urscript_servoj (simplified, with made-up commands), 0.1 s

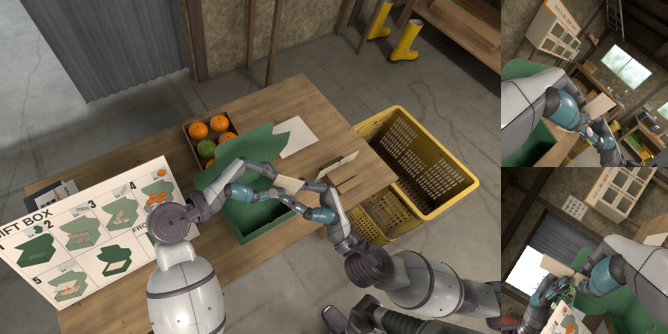R joints -3 8 -39 130 -80 -39 154, 489 43 269, 80 60 10, 59 -80 9, 0, tips 21 46 154, 30 66 154, 5 66 153. L joints 34 31 -16 107 114 -79 14, 506 65 310, -70 -67 -25, -67 73 -11, 0, tips 21 -50 152, 29 -67 154, 6 -70 153. Torso joints 536. Base. Camera 353 322 910, 34 -35 -87, -66 -75 5
right: servoj([-0.0590, 0.1424, -0.6822, 2.2773, -1.4022, -0.6833, 2.6930])
right: rq_move(255)
right: set_thumb([0.021, 0.046, 0.154])
right: set_index([0.030, 0.066, 0.154])
right: set_middle([0.005, 0.066, 0.153])
left: servoj([0.5966, 0.5484, -0.2783, 1.8727, 1.9970, -1.3832, 0.2379])
left: rq_move(255)
left: set_thumb([0.021, -0.050, 0.152])
left: set_index([0.029, -0.067, 0.154])
left: set_middle([0.006, -0.070, 0.153])
set_torso([0.536])
set_base([0.000, 0.000, 0.0000])

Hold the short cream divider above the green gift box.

right: servoj([-0.0594, 0.1426, -0.6824, 2.2781, -1.4003, -0.6833, 2.6918])
right: rq_move(254)
right: set_thumb([0.021, 0.047, 0.153])
right: set_middle([0.005, 0.067, 0.153])
left: servoj([0.5966, 0.5480, -0.2782, 1.8727, 1.9970, -1.3833, 0.2367])
left: rq_move(254)
left: set_thumb([0.024, -0.068, 0.145])
left: set_index([0.029, -0.052, 0.148])
left: set_middle([0.006, -0.067, 0.152])
